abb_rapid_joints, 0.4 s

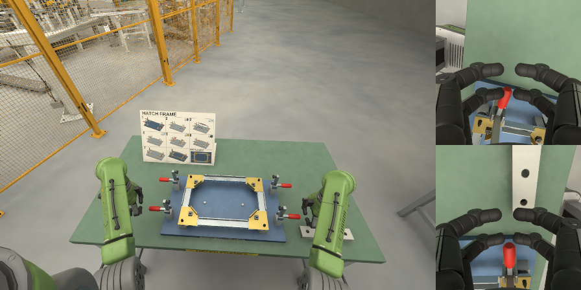R joints 23 -9 46 73 55 -141 -148, 450 -353 949, -1 0 -100, -100 -1 1, 13, tips 18 -15 131, 18 14 131, -18 13 130, -18 -13 130. L joints 25 -19 63 65 56 -143 -133, 435 361 980, 0 0 -100, 96 27 0, 12, tips 19 15 131, 18 -13 130, -18 -13 130, -18 14 130. Torso joints 828. Base. Camera 115 5 1678, 71 5 -70, 6 -100 0
T_ROB_R: MoveAbsJ [23.0,-9.4,46.0,72.5,54.9,-141.2,-148.4], vmax, fine, tool0;
T_ROB_R: g_MoveTo 12.8;
T_ROB_R: Set_thumb [18.3,-15.0,130.9];
T_ROB_R: Set_index [18.4,13.8,130.8];
T_ROB_R: Set_middle [-18.4,13.2,130.4];
T_ROB_R: Set_ring [-18.4,-12.6,130.3];
T_ROB_L: MoveAbsJ [24.9,-18.6,63.3,65.4,56.3,-142.8,-132.9], vmax, fine, tool0;
T_ROB_L: g_MoveTo 12.3;
T_ROB_L: Set_thumb [18.5,15.0,130.9];
T_ROB_L: Set_index [18.4,-13.3,130.5];
T_ROB_L: Set_middle [-18.4,-12.5,130.3];
T_ROB_L: Set_ring [-18.4,14.2,130.2];
Set_torso [828.1];
Set_base [0.0,0.0,0.0];

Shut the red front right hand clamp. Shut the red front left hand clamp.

T_ROB_R: MoveAbsJ [21.4,-9.1,40.8,73.9,49.8,-134.2,-151.9], vmax, fine, tool0;
T_ROB_R: g_MoveTo 0.0;
T_ROB_R: Set_thumb [18.3,-8.5,130.9];
T_ROB_R: Set_index [18.4,5.8,130.8];
T_ROB_R: Set_middle [-18.4,5.2,130.5];
T_ROB_R: Set_ring [-18.4,-4.6,130.4];
T_ROB_L: MoveAbsJ [23.7,-13.9,54.2,67.2,51.9,-137.2,-147.8], vmax, fine, tool0;
T_ROB_L: g_MoveTo 0.0;
T_ROB_L: Set_thumb [18.5,8.5,129.9];
T_ROB_L: Set_index [18.4,-5.3,130.5];
T_ROB_L: Set_middle [-18.4,-4.6,130.4];
T_ROB_L: Set_ring [-18.4,6.9,130.2];
Set_base [0.1,-0.1,0.0];
